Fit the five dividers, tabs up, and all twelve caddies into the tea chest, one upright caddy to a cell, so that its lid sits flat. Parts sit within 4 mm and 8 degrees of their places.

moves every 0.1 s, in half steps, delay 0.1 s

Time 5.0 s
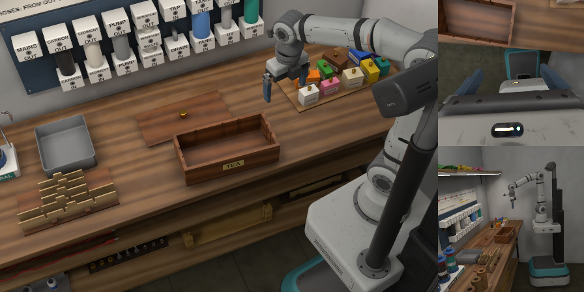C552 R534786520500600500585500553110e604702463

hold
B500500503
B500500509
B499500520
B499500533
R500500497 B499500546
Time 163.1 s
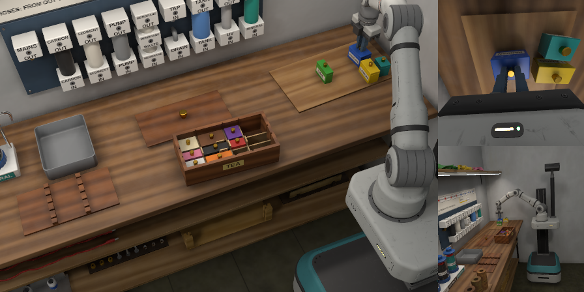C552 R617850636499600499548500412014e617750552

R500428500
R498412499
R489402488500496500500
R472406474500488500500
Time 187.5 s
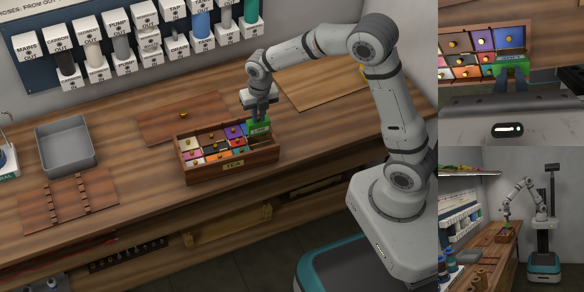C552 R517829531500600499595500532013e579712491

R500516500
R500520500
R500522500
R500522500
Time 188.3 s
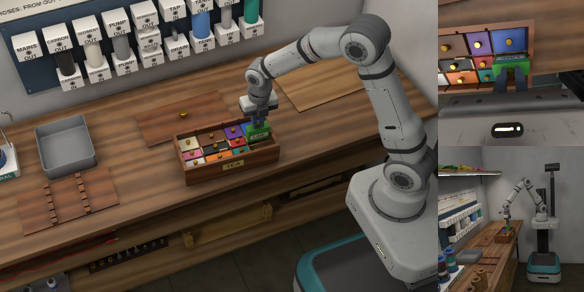C552 R517837531500600500595500532013e575715493

R500524500
R500526500
R500528500
R500530500
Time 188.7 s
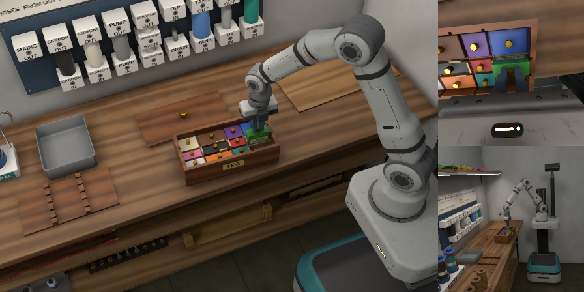C552 R517843531500600500595500532013e572717495

R500530500
R500528500
R500522500
R500514500
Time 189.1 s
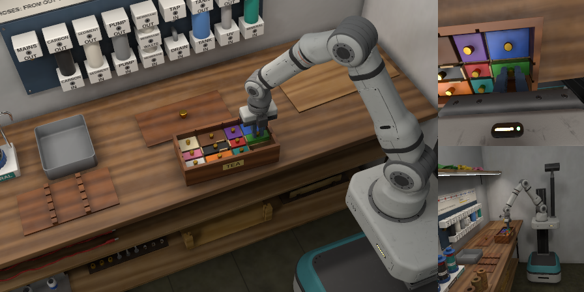C552 R517849531500600500595500532013e569720497

R500508500
hold
hold
R500500500
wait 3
R500500500500500500511
hold
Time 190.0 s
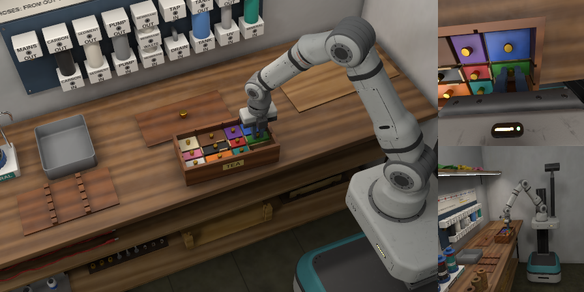C552 R517850531500600500595500532013e568720498

hold
hold
R500490500
R500466500
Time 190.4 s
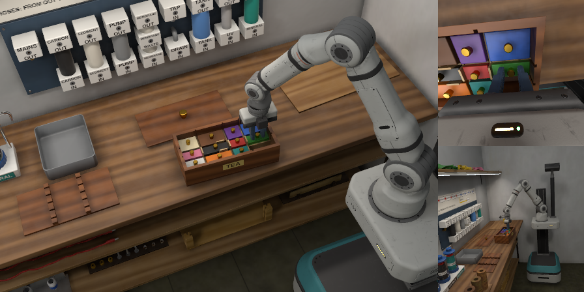C552 R517850531500600500595500532024e568720498

R509444505500502500500
R529432522500510500500
R553440542500522500500
R578464563500534500500
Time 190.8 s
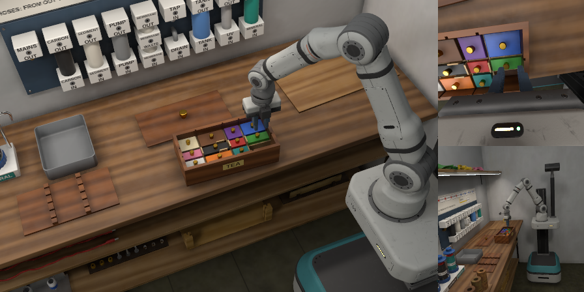C552 R523837536500600500597500524024e578714495

R593486576500540500500
R601498582500542500500
R604500585501544498500
R607502584500544497500
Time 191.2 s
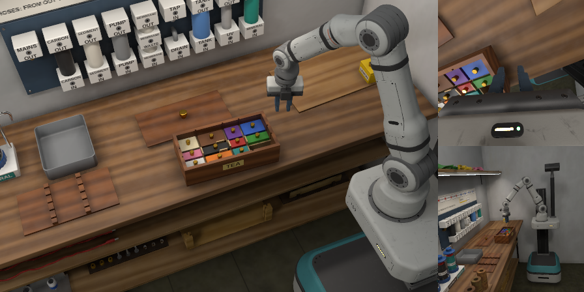C552 R543835552499600500600501494024e588712500

R607502584500544497500
R607502584500544500500
R607502584501544498500
R606502586501546498500
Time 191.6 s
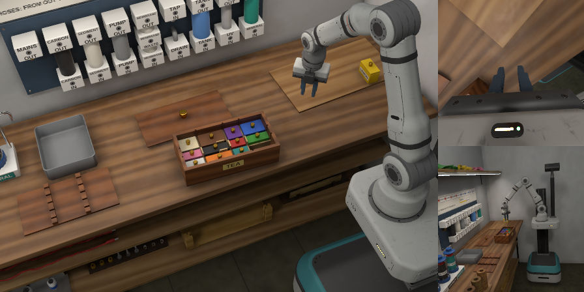C552 R566835569499600499593500463024e596713508

R604502587501546498500
R606502586501544498500
R606502586501544498500
R606502586501544498500
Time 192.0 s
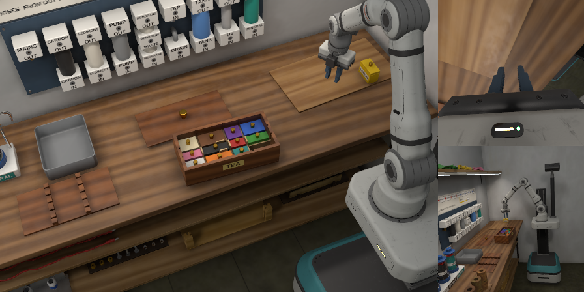C552 R588836587499600499576500435024e605717517

R606502586500544500500
R606502586500544500500
R602502583501544498500
R595504577501540498500
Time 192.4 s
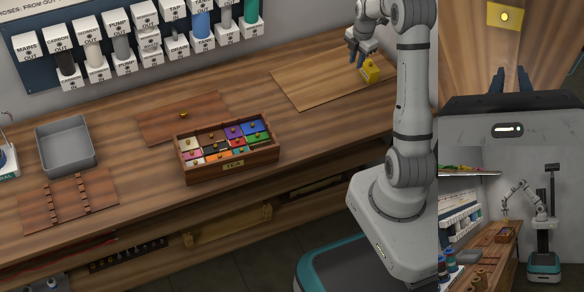C552 R610836604499600499552500414024e614723528

R579512564501532498500
R552524544501522498500
R528530523501512498500
R509526508
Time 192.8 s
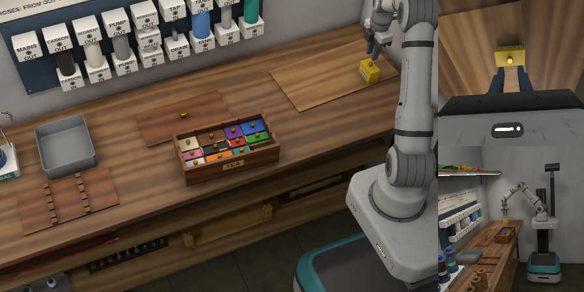C552 R622840614499600499536500407024e619730536

R502518501
R497508500500500500500
hold
hold
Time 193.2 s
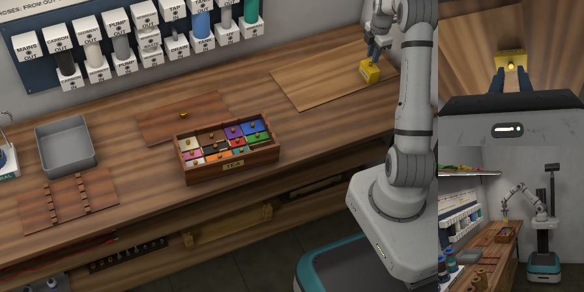C552 R623843614499600499535500406024e620731537

R500516500
R500532500
R500540500
R500534500
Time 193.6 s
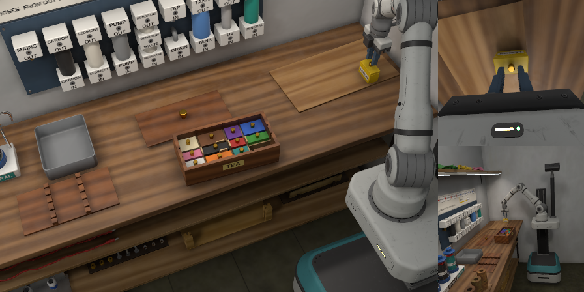C552 R623848614499600499535500406024e620733539

R500518500
R500506500500500500482
hold
hold
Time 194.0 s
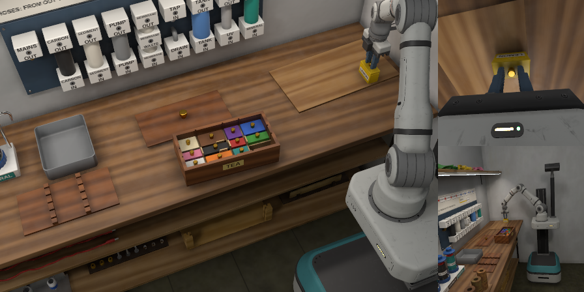C552 R623850614499600499535500406024e620734540

hold
hold
hold
R498496499
R498478499
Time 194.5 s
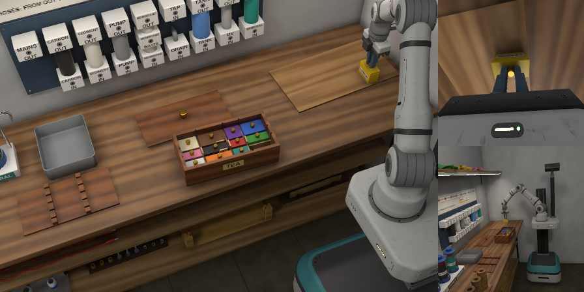C552 R623850614499600499535500406014e620734540

R500456500
R501430498
R500412497
R489402488500496500500
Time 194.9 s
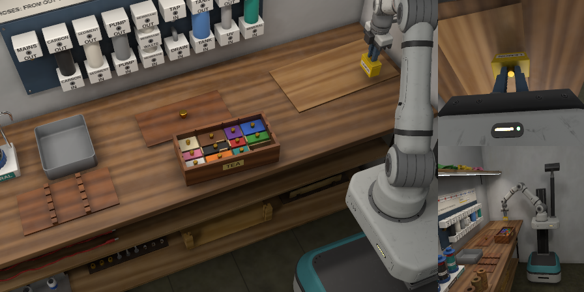C552 R623837614499600500535500406014e620729534

R474406475500488500500
R446428452500476500500
R423456430500468500500
R407480414498462499500
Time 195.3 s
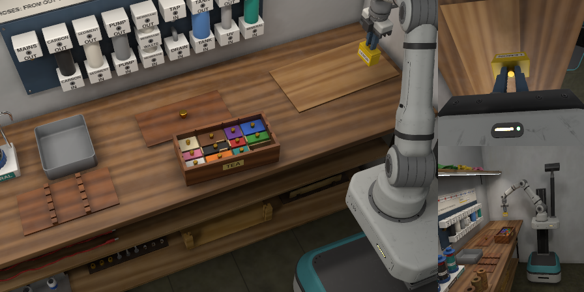C552 R612822605500600500549500413014e615719522

R402494408498458499500
R402500408499456502500
R401500409499456502500
R401500409499458502500
